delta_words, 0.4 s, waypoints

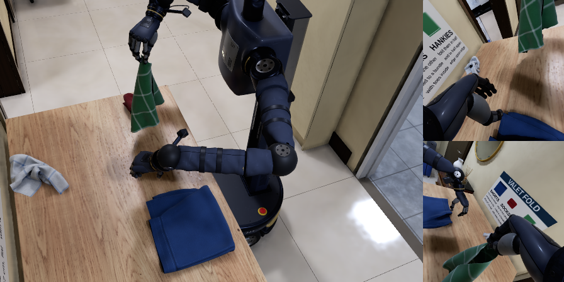R -170 853 1128, -12 96 -23, -44 -26 -86, 0, tips 12 43 124, 21 50 125, 2 51 126, -13 47 122, -28 49 109. L -130 1083 832, 8 98 16, 89 0 -46, 40, tips 15 -19 124, 21 -74 125, 4 -75 125, -12 -75 122, -27 -77 110. Base. Camera 2046, 5 74 67, 100 -6 0

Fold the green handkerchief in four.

R left 4 down 6 near 1 tipaway 1t507532483i498481491m502490494l500500500 L close 1t500500500i500500500m500500500r500500500l500500500
